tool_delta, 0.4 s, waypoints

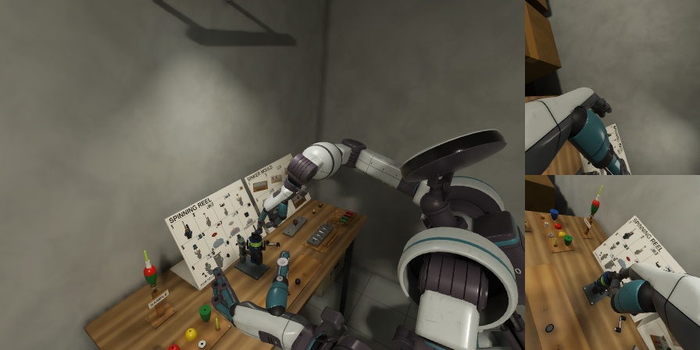R 52 613 874, 17 98 2, -98 17 13, 0, tips 44 96 117, 38 136 149, 7 49 80. L -33 408 436, -14 -12 98, 97 -24 11, 119, tips 21 14 152, 30 -130 154, 6 -130 154. Base. Camera 817, -1 41 91, 100 3 0

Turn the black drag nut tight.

R521507498500501499500t500500500i502496501m500500501 L500501499500500501500t500500500i500500500m500500500 B500500501
